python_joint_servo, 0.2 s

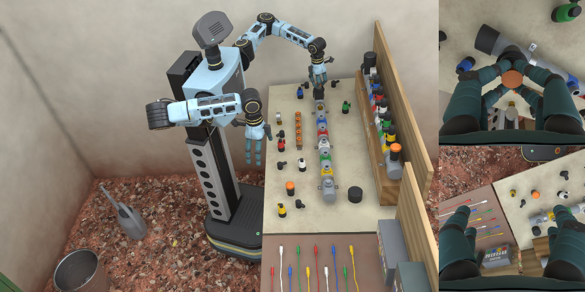R joints 8 128 10 120 -49 86 119, 351 -318 389, 0 0 -100, 0 100 0, 112, tips 19 -66 131, 19 66 131, -19 66 131, -19 -66 131. L joints 92 94 -105 116 -95 79 -22, 368 422 151, 0 -1 -100, 71 -70 1, 3, tips 19 10 129, 19 -9 129, -19 -9 129, -19 9 129. Torso joints 732. Base. Camera 828 -1234 1380, -43 61 -67, 89 41 -20
right.servo_j([0.140, 2.230, 0.170, 2.102, -0.847, 1.496, 2.084])
right.gripper.move(0.112)
right.move_thumb(0.019, -0.066, 0.131)
right.move_index(0.019, 0.066, 0.131)
right.move_middle(-0.019, 0.066, 0.131)
right.move_ring(-0.019, -0.066, 0.131)
left.servo_j([1.611, 1.635, -1.825, 2.016, -1.659, 1.371, -0.388])
left.gripper.move(0.003)
left.move_thumb(0.019, 0.010, 0.129)
left.move_index(0.019, -0.009, 0.129)
left.move_middle(-0.019, -0.009, 0.129)
left.move_ring(-0.019, 0.009, 0.129)
torso.move(0.732)
base.move(0.000, 0.000, 0.000)

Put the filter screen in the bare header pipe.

left.servo_j([1.608, 1.633, -1.828, 2.014, -1.660, 1.367, -0.387])
left.gripper.move(0.034)
left.move_thumb(0.019, 0.026, 0.131)
left.move_index(0.019, -0.027, 0.131)
left.move_middle(-0.019, -0.027, 0.131)
left.move_ring(-0.019, 0.027, 0.131)
